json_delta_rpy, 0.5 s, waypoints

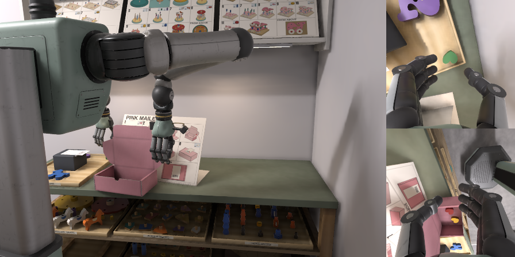R 399 -161 166, 7 3 -100, -100 2 -7, 30, tips 0 -25 145, 23 23 147, 0 23 147, -23 23 147. L 718 355 101, 10 5 -99, 97 -20 9, 51, tips 0 35 145, 23 -34 147, 0 -33 147, -23 -33 147. Base. Camera -587 -683 508, 90 37 -21, 38 -93 -2

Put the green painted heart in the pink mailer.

{"right": {"position": {"x": -0.3, "y": -0.1, "z": 0.0}, "rotation": {"roll": 0.1, "pitch": 0.0, "yaw": 0.0}, "thumb": {"thumb_x": 0.0, "thumb_y": -0.4, "thumb_z": 0.7}, "index": {"index_x": 0.0, "index_y": 0.4, "index_z": -0.1}, "middle": {"middle_x": 0.0, "middle_y": 0.1, "middle_z": -0.1}, "ring": {"ring_x": 0.0, "ring_y": -0.4, "ring_z": -0.1}}, "left": {"position": {"x": -1.1, "y": -0.2, "z": -51.7}, "rotation": {"roll": 0.2, "pitch": 3.7, "yaw": 2.3}, "grip": 0.41, "middle": {"middle_x": 0.0, "middle_y": 0.1, "middle_z": 0.0}, "ring": {"ring_x": 0.0, "ring_y": -0.1, "ring_z": 0.0}}, "base": {"forward": 0.1, "left": 0.1, "turn_left": 0.0}}
